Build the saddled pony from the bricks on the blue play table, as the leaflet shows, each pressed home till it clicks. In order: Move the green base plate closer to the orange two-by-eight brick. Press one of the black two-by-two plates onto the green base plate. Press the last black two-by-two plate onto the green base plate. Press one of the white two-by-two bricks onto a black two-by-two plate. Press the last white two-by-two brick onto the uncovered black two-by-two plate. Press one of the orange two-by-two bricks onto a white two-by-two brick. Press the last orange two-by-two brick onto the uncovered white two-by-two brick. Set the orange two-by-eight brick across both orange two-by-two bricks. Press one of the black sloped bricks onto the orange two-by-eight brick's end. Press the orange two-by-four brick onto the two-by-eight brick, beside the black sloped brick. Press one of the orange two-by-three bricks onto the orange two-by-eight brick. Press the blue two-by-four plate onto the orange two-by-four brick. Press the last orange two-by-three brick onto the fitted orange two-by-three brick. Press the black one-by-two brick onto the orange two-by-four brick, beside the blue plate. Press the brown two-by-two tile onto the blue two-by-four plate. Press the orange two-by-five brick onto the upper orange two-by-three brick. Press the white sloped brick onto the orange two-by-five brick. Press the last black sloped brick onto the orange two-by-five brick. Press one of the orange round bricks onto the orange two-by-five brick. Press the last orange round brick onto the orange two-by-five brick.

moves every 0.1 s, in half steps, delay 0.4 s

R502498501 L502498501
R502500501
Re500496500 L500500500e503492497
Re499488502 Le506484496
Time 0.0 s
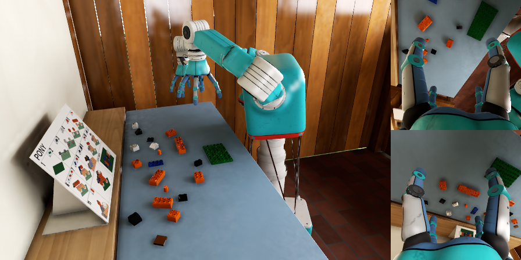C526 R482604576501600500484500401126t500427623i572500623m500572623r428500623e508562643 L498583491501600500517500599126t500573623i573500623m500427623r427500623e540555438

R503496499e499486502 L503498499e507480494
Re500488500 Le506482496
R500498500 L503496499
L502496501
hold
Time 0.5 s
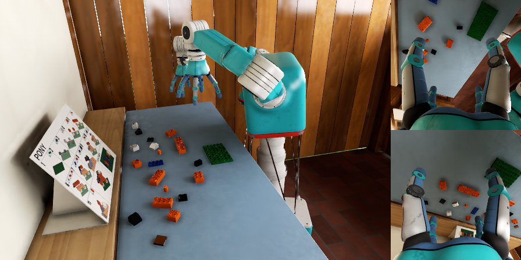C526 R482604576501600500484500401126t500427623i572500623m500572623r428500623e508561643 L498583491501600500517500599126t500573623i573500623m500427623r427500623e541553438

hold
hold
R503496499
B499500500
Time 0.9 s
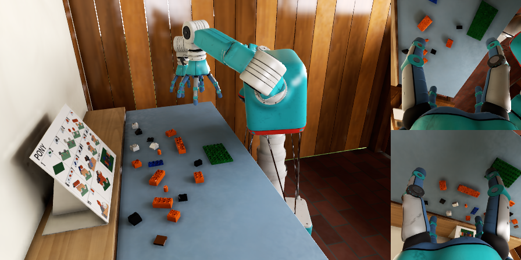C526 R482604576501600500484500401126t500427623i572500623m500572623r428500623e508559644 L498583491501600500517500599126t500573623i573500623m500427623r427500623e542551438

B492500503
B479500508
B467500514
B456500519
B447500524
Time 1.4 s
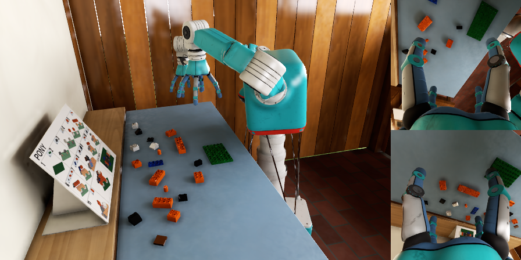C526 R483604576501600500484500401126t500427623i572500623m500572623r428500623e508559644 L498583491501600500517500599126t500573623i573500623m500427623r427500623e542551438

L503498497 B442500526
R503496499 B439500528
B441501530
B446501530
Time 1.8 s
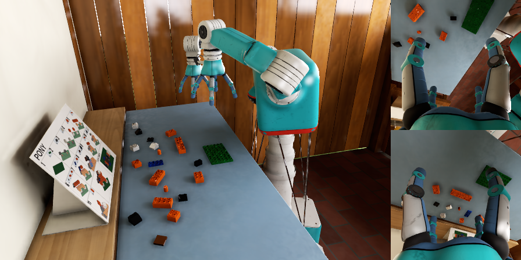C526 R496604571501600500487500401126t500427623i572500623m500572623r428500623e520559640 L515583487501600500514500599126t500573623i573500623m500427623r427500623e560551435

B454501530
L500498500 B465502528
B478502524
B490502523
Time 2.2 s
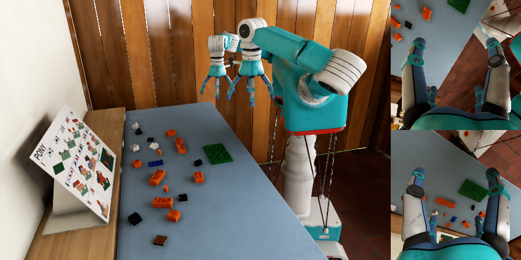C526 R522604564501600500492500400126t500427623i572500623m500572623r428500623e542559633 L545582480500600500509500600126t500573623i573500623m500427623r427500623e592551430

B497502524
B499502531
B500503544
B500505554
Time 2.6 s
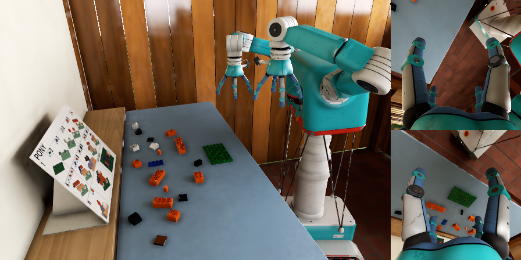C526 R538604559501600500496500400126t500427623i572500623m500572623r428500623e555559629 L565582476500600500505500600126t500573623i573500623m500427623r427500623e613551428

R499500497 L501498498 B499506560
B498508565
B498510562
B498513554
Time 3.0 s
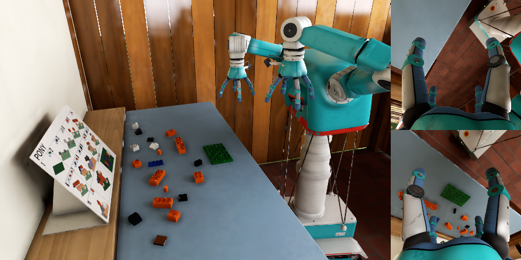C526 R540604550501600500506500400126t500427623i572500623m500572623r428500623e550559621 L574582470501600500495500600126t500573623i573500623m500427623r427500623e628551427

B499514543
B499516528
L497498500 B500518510
R500496503 B508518506
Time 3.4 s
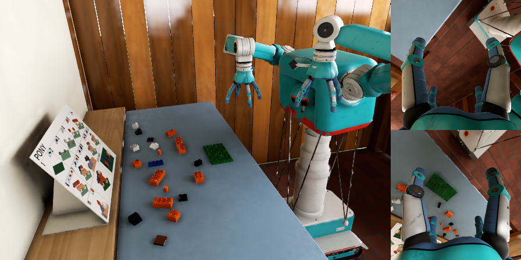C526 R545604533501600500524500403126t500427623i572500623m500572623r428500623e542559605 L594582461500600500477500597126t500573623i573500623m500427623r427500623e654551429

B521519508
B535519499
B546517498
B554516502
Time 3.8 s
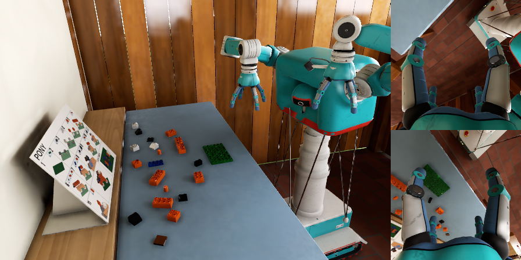C526 R548604525501600500533500406126t500427623i572500623m500572623r428500623e539559597 L602583458501600500468500595126t500573623i573500623m500427623r427500623e666551431

B560516503
R503498500 B561516503
B558516503
B553516500
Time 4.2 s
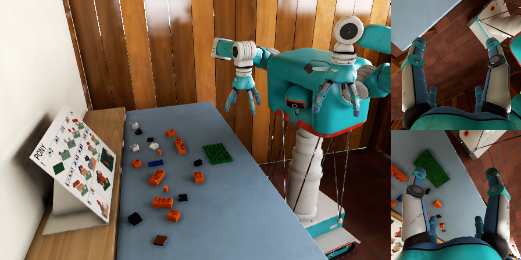C526 R539604513501600500540500408126t500427623i572500623m500572623r428500623e524559584 L598583450501600500461500592126t500573623i573500623m500427623r427500623e664551429

L505496504 B544516495
B531517490
B518517483
L506496503
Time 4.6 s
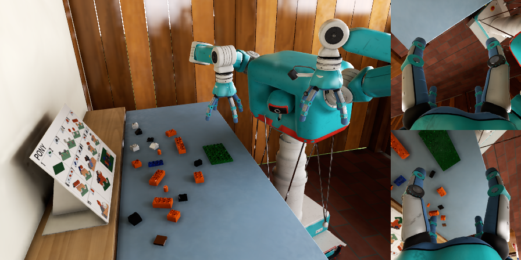C526 R520604496501600500547500412126t500427623i572500623m500572623r428500623e500559566 L584583438501600500454500589126t500573623i573500623m500427623r427500623e651551422

hold
hold
hold
hold
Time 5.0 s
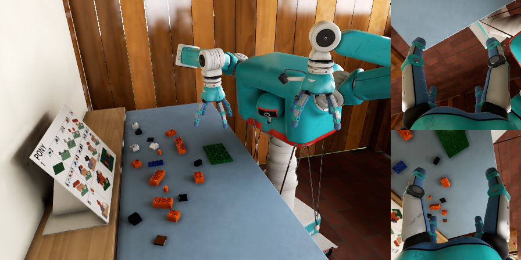C526 R511604488501600500550500413126t500427623i572500623m500572623r428500623e488559557 L577583432501600500451500587126t500573623i573500623m500427623r427500623e643551417

hold
hold
hold
hold
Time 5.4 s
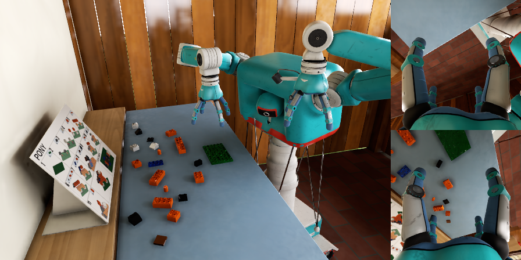C526 R509604491501600500546500411126t500427623i572500623m500572623r428500623e489559560 L573583432501600500454500589126t500573623i573500623m500427623r427500623e639551416

B500500500
Ri503500499r497500499
Ri510500495r490500495
Ri517500491r483500491
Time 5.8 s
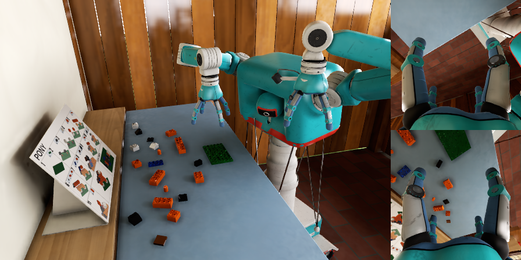C526 R509604491501600500546500411126t500427623i572500623m500572623r428500623e489559560 L573583432501600500454500589126t500573623i573500623m500427623r427500623e639551416

Ri513500492r487500492
Ri511500492r489500492
Ri508500493r492500493
Ri508500494r492500494
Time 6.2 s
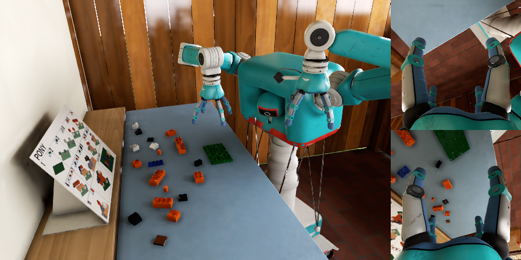C526 R510604491501600500547500412126t500427623i578500621m500572623r422500621e489559560 L573582433500600500454500589126t500573623i573500623m500427623r427500623e640551416

hold
R501498502t500502500m500499500 L501498502
R503508512500490500500t500510500m500490500 L490510499
R505526527500476500500t500507502m500493503 L473528498
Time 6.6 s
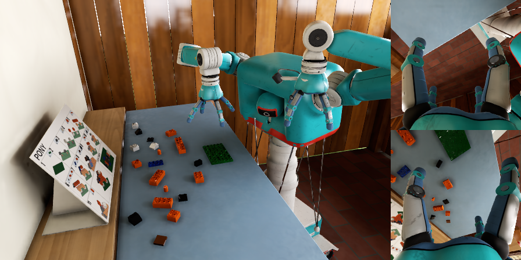C526 R509604491501600500547500412126t500427623i592500611m500572623r408500611e489559560 L573583432501600500454500589126t500573623i573500623m500427623r427500623e639551416

R506544541500462500500t500499500m500501500 L455548495
R509558553500448500500t500501499m500498499 L442564494
R513568563500442500500m500499498 L435570491
R514576569500442500500t500504499m500498499 L434572492
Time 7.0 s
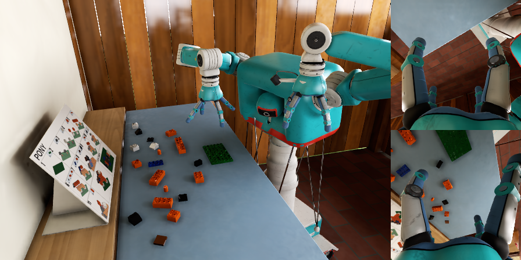C526 R509606493501600500551500414119t500434624i596500608m500566624r404500608e488560561 L571585432501600500454500589126t500573623i573500623m500427623r427500623e639550416

R515578570500440500500t500503500m500497499e471542548 L442566494499500503500
R515576570500440500500t500509502i499500501m500486502r501500501 L450554496
R514568564501442502500t500499500m500500499 L462542495
R512560556501442502500t500503501m500493501 L472530496
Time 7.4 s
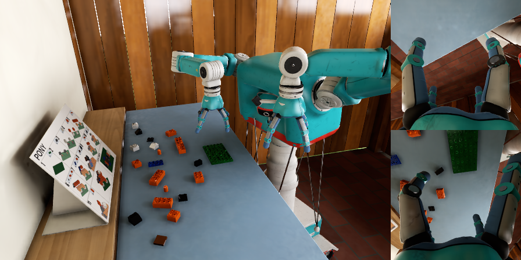C526 R511618503501600500577499436116t500435623i596500608m500565624r404500608e481568569 L560597430501600500454500589126t500573623i573500623m500427623r427500623e630546415

R510552546500442500500t500497499i501500499m500504499r499500499 L485516498
R508542535500442500500t500499499i501500499r499500499 L496504500
R505532523501456502500
R505522511500476500500
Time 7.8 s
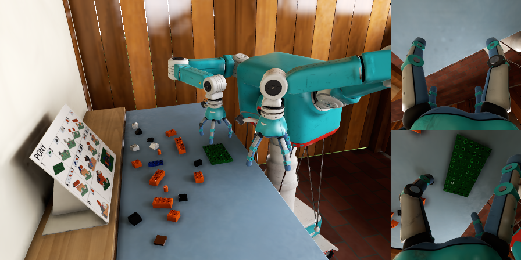C526 R514636520500600500598500482106t500439624i596500609m500559624r404500609e475577579 L547611429500600500454500589126t500573623i573500623m500427623r427500623e617544414

R503514505500490500500
R501506502
R500500500
hold
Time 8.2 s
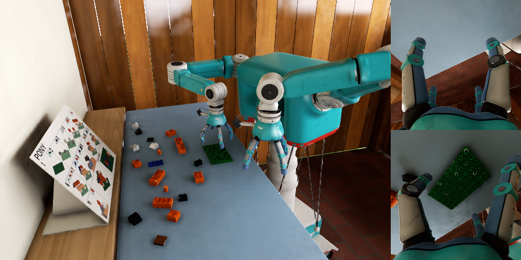C526 R515646526500600500598500519109t500438623i595500609m500561623r405500609e473584585 L546613429500600500454500589126t500573623i573500623m500427623r427500623e615543414

hold
hold
hold
R503494501 L503496501
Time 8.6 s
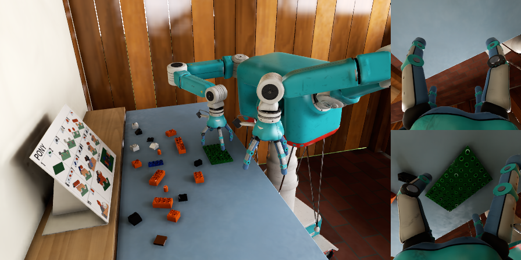C526 R515647526500600500598500522110t500438623i595500609m500561623r405500609e473585585 L546613429500600500454500589126t500573623i573500623m500427623r427500623e615544414

L503494501
hold
hold
R501512502500498500500
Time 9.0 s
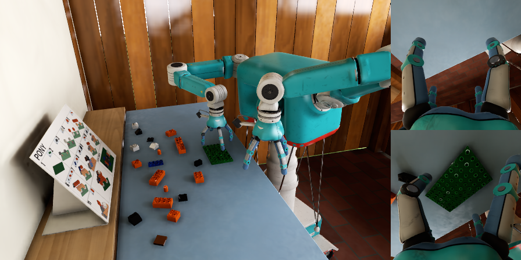C526 R515647527500600500598500521110t500438623i595500609m500561623r405500609e473585585 L546613429500600500454500589126t500573623i573500623m500427623r427500623e615544414

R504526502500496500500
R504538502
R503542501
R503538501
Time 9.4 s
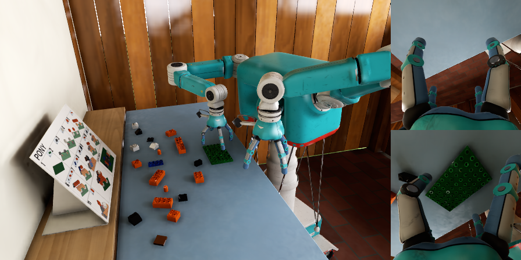C526 R515647527500600500598500521110t500438623i595500609m500561623r405500609e473585585 L546612429500600500454500589126t500573623i573500623m500427623r427500623e615544414

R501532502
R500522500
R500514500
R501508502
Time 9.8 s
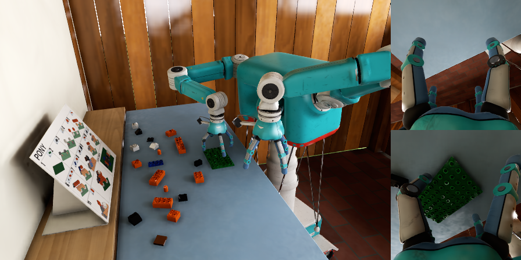C526 R516656527500600500597500523110t500438623i595500609m500561623r405500609e473590585 L546612429500600500454500589126t500573623i573500623m500427623r427500623e615544414

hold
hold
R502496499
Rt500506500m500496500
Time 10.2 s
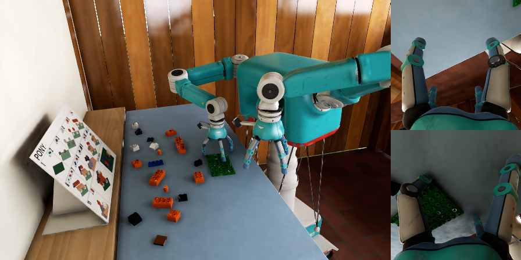C526 R516661527500600500597500523110t500438623i595500609m500561623r405500609e474594585 L546612429500600500454500589126t500573623i573500623m500427623r427500623e615544414

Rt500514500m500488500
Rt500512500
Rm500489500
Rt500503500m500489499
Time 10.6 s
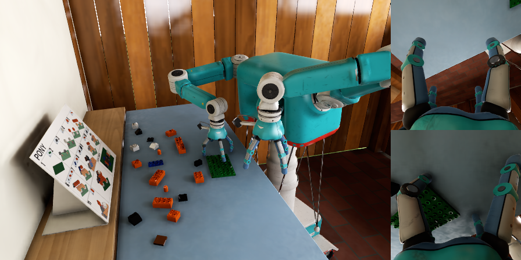C526 R516661527500600500597500523109t500439623i595500609m500561623r405500610e474594585 L546612429500600500454500589126t500573623i573500623m500427623r427500623e615544414

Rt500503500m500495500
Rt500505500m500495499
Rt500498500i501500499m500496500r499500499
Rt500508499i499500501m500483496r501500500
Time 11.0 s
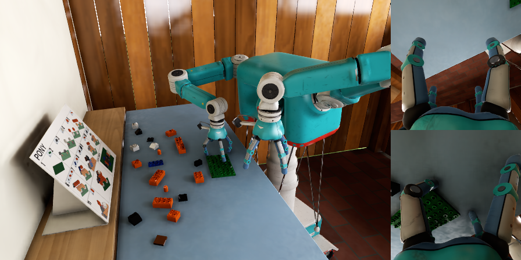C526 R516661527500600500597500523084t500451623i595500609m500548623r405500609e474594585 L546612429500600500454500589126t500573623i573500623m500427623r427500623e615544414

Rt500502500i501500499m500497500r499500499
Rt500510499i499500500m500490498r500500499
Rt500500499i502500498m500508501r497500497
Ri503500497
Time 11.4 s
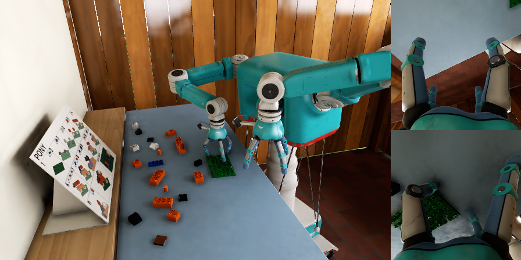C526 R516661527500600500597500523074t500454623i595500610m500541623r405500610e474594585 L546612429500600500454500589126t500573623i573500623m500427623r427500623e615544414

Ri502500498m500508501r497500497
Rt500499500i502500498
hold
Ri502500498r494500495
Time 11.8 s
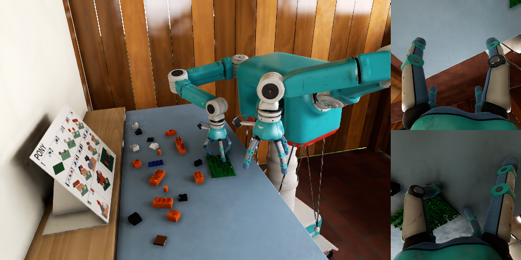C526 R516661527500600500597500523063t500460622i593500611m500536622r408500612e474594585 L546612429500600500454500589126t500573623i573500623m500427623r427500623e615544414

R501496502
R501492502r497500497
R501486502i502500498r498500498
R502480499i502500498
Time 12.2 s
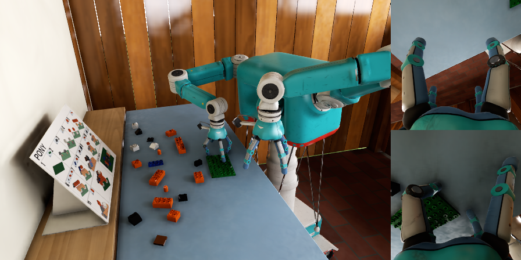C526 R516661527500600500597500523070t500458622i593500612m500541622r408500612e474594585 L546612429500600500454500589126t500573623i573500623m500427623r427500623e615544414

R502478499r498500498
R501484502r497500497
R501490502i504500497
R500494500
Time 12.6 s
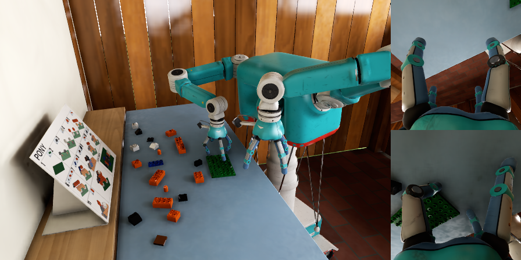C526 R516659527500600500597500523070t500458622i591500613m500541622r406500610e474593585 L546612429500600500454500589126t500573623i573500623m500427623r427500623e615544414

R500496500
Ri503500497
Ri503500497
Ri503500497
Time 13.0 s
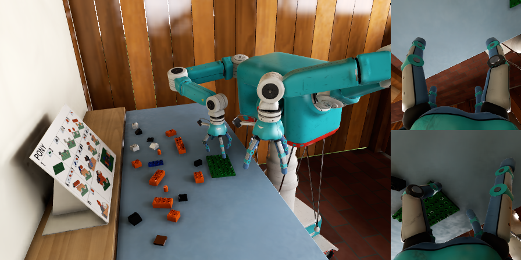C526 R516657527500600500597500523070t500458622i591500613m500541622r406500610e473592585 L546612429500600500454500589126t500573623i573500623m500427623r427500623e615544414

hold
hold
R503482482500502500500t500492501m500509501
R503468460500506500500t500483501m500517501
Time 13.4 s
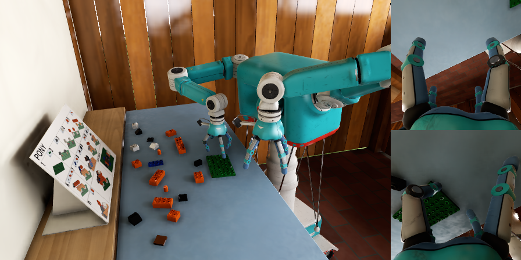C526 R516657527500600500597500523070t500458622i593500611m500541622r406500610e473591585 L546612429500600500454500589126t500573623i573500623m500427623r427500623e615544414

R504462439500508500500t500484501m500518501
R503464425500510500500t500488500m500512500
R503470430500510500500
R504478441500510500500
R502490458
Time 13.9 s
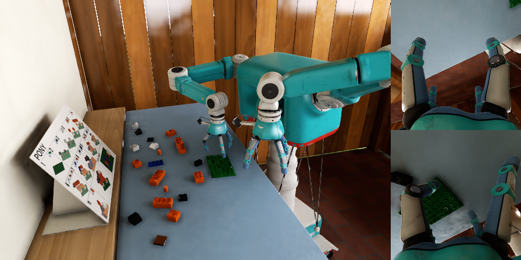C526 R516653522500600500598500521086t500450623i593500611m500549623r406500610e474590581 L546612429500600500454500589126t500573623i573500623m500427623r427500623e615543414

R502502477498504501500
R501506490
R502504499500500500500
hold
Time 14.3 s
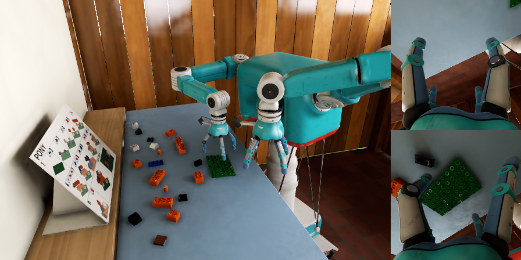C526 R517647507500600500599500513109t500438623i593500611m500561624r405500610e479587569 L546612429500600500454500589126t500573623i573500623m500427623r427500623e615544414

hold
hold
R501510494
R504524491
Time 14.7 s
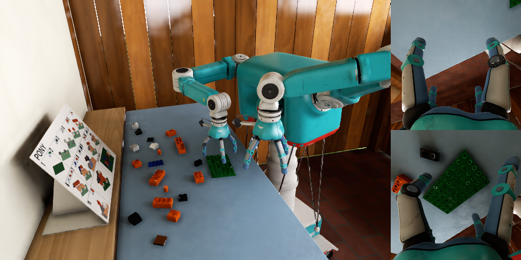C526 R517649504500600500599500512109t500438623i593500611m500561624r405500610e480588567 L546612429500600500454500589126t500573623i573500623m500427623r427500623e615544414

R504534491e506516491
R503538493e506516491
R501536497
R502530499
